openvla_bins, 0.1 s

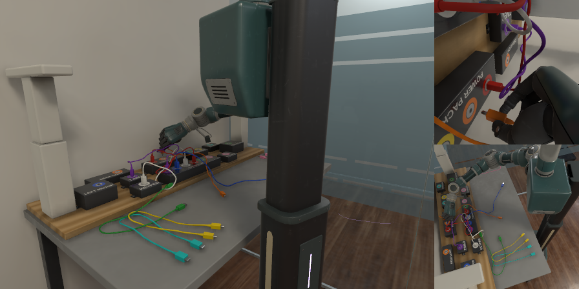R -244 16 1188, -67 53 51, -47 22 -85, 3, tips 17 33 124, 16 58 125, 7 45 65, -10 42 58, -21 41 53. Base. Camera 402, -1 -97 -23

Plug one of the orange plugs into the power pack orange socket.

131 131 129 134 126 134 0 128 128 128 128 128 128 128 128 128 128 128 128 128 128 128 128 128 128
